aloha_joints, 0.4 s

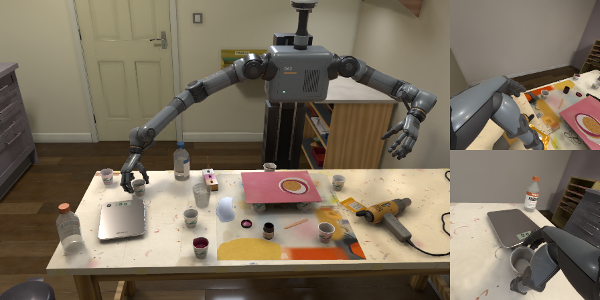R joints -6 66 3 55 98 -36 -1, 429 -742 805, 28 31 -91, 73 -68 0, 70, tips 16 3 123, 27 90 125, 6 90 125, -13 40 66. L joints 13 68 -4 116 91 -59 33, 558 245 1054, -10 -61 -79, -99 16 1, 96, tips 17 13 122, 29 -106 123, 6 -107 125, -18 -107 121. Torso joints 677. Base. Camera 1731 -465 1683, -88 6 -48, 6 100 1
[0.228, 1.184, -0.069, 2.024, 1.582, -1.027, 0.567, 1.00, 0.017, 0.013, 0.122, 0.029, -0.106, 0.123, 0.006, -0.107, 0.125, -0.018, -0.107, 0.121, -0.100, 1.149, 0.057, 0.960, 1.707, -0.632, -0.013, 0.73, 0.016, 0.003, 0.123, 0.027, 0.090, 0.125, 0.006, 0.090, 0.125, -0.013, 0.040, 0.066, 0.677, 0.000, 0.000, 0.000]

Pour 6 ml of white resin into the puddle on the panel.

[0.228, 1.184, -0.069, 2.024, 1.582, -1.027, 0.567, 1.00, 0.017, 0.013, 0.122, 0.029, -0.106, 0.123, 0.006, -0.107, 0.125, -0.018, -0.107, 0.121, -0.102, 1.149, 0.057, 0.962, 1.706, -0.630, -0.011, 0.62, 0.016, 0.009, 0.123, 0.026, 0.084, 0.125, 0.006, 0.084, 0.125, -0.013, 0.040, 0.066, 0.677, 0.000, 0.000, 0.000]
